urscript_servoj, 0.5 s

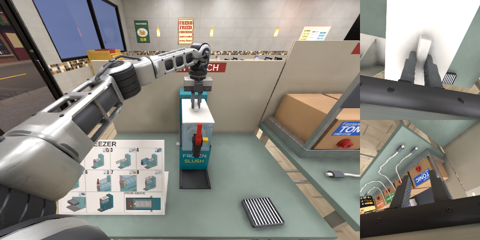R joints 138 109 -90 131 99 -90 30, 327 -392 441, 70 15 -70, 0 98 20, 33. L joints 102 27 -91 53 -84 100 57, 581 229 342, 0 0 -100, 50 -87 0, 15. Torso joints 447. Base. Head 30 33. Camera 117 44 581, 73 42 -54, 50 -87 0
servoj([2.4055, 1.9011, -1.5673, 2.2786, 1.7284, -1.5682, 0.5246]) # right
rq_move(178) # right
servoj([1.7789, 0.4685, -1.5805, 0.9261, -1.4727, 1.7465, 0.9869]) # left
rq_move(219) # left
set_torso([0.447])
set_base([0.000, 0.000, 0.0000])
set_head([0.5226, 0.5720])

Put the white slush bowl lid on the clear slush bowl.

servoj([1.7789, 0.4676, -1.5805, 0.9250, -1.4728, 1.7467, 0.9866]) # left
rq_move(168) # left
set_base([0.000, 0.000, -0.0002])
